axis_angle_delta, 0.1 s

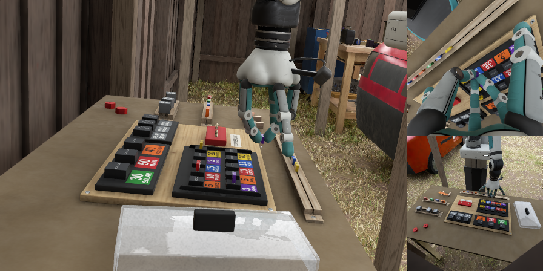R 470 219 943, -1 0 -100, 100 -4 -1, 3, tips 0 -10 146, 99 -32 140, 6 7 146, -6 7 146, -99 -32 140. Base. Camera 592 1028 1153, -3 -96 -26, -100 0 8

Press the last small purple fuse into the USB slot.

position: 5.2 -0.8 0.0; rotation: -0.10 -1.00 0.00 0.6; gripper: 0.0; thumb: 0.0 1.0 -0.6; index: -0.4 0.2 0.3; middle: -0.7 -0.8 -0.6; ring: 0.7 -0.8 -0.7; little: 0.5 0.2 0.3
